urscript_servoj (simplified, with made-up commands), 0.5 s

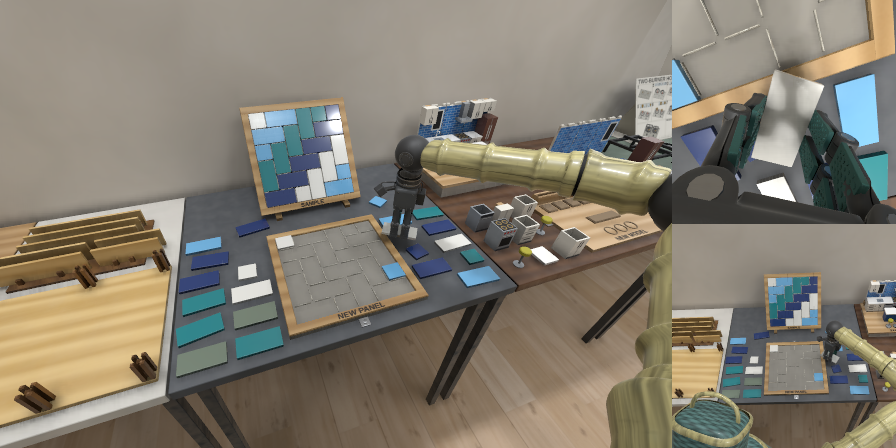R joints 101 56 73 100 -86 -82 -19, 762 -344 65, 1 0 -100, 87 -49 1, 47. Torso joints 624. Base. Camera 134 -19 624, 76 -16 -63, -21 -98 0
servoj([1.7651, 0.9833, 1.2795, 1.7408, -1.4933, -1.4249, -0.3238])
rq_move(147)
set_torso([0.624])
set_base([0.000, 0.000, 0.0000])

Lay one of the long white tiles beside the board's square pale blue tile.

servoj([1.7725, 0.9707, 1.2727, 1.8055, -1.4917, -1.4210, 0.1346])
rq_move(169)
set_torso([0.623])
